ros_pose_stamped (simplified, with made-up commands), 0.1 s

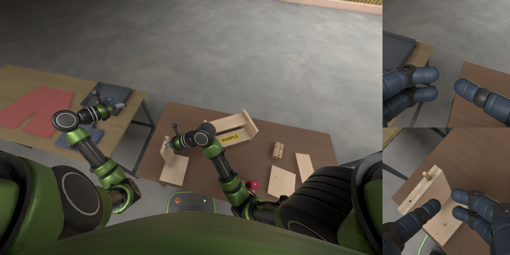R 388 85 373, 43 33 -84, 52 -85 -7, 12, tips 0 -15 145, 12 14 146, -12 14 146. L 550 371 483, 86 0 -51, 0 -100 0, 16, tips 0 17 130, 12 -16 130, -12 -16 130. Base. Head 0 60. Camera 99 1 1013, 50 0 -87, 0 -100 0
right_pose: {position: {x: 0.3882, y: 0.0855, z: 0.3726}, orientation: {x: -0.927, y: -0.252, z: -0.259, w: 0.106}}
right_gripper: {position: 0.0118}
right_thumb: {thumb_x: 0.0000, thumb_y: -0.0150, thumb_z: 0.1455}
right_index: {index_x: 0.0115, index_y: 0.0140, index_z: 0.1464}
right_middle: {middle_x: -0.0115, middle_y: 0.0139, middle_z: 0.1462}
left_pose: {position: {x: 0.5503, y: 0.3707, z: 0.4828}, orientation: {x: 0.870, y: -0.001, z: 0.493, w: 0.002}}
left_gripper: {position: 0.0156}
left_thumb: {thumb_x: 0.0000, thumb_y: 0.0170, thumb_z: 0.1296}
left_index: {index_x: 0.0115, index_y: -0.0158, index_z: 0.1303}
left_middle: {middle_x: -0.0115, middle_y: -0.0156, middle_z: 0.1303}
base: {forward: 0.0000, left: 0.0000, turn_left: 0.000}
head: {pan: 0.000, tilt: 1.050}

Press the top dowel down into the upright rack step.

right_pose: {position: {x: 0.3942, y: 0.0994, z: 0.3725}, orientation: {x: -0.949, y: -0.237, z: -0.195, w: 0.070}}
right_gripper: {position: 0.0126}
right_thumb: {thumb_x: 0.0000, thumb_y: -0.0156, thumb_z: 0.1453}
right_index: {index_x: 0.0115, index_y: 0.0142, index_z: 0.1463}
right_middle: {middle_x: -0.0115, middle_y: 0.0144, middle_z: 0.1463}
left_pose: {position: {x: 0.5505, y: 0.3709, z: 0.4826}, orientation: {x: 0.870, y: 0.000, z: 0.493, w: 0.002}}
left_gripper: {position: 0.0158}
left_thumb: {thumb_x: 0.0000, thumb_y: 0.0171, thumb_z: 0.1295}
left_index: {index_x: 0.0115, index_y: -0.0159, index_z: 0.1302}
left_middle: {middle_x: -0.0115, middle_y: -0.0157, middle_z: 0.1303}
base: {forward: 0.0000, left: 0.0000, turn_left: 0.001}
head: {pan: -0.002, tilt: 1.051}
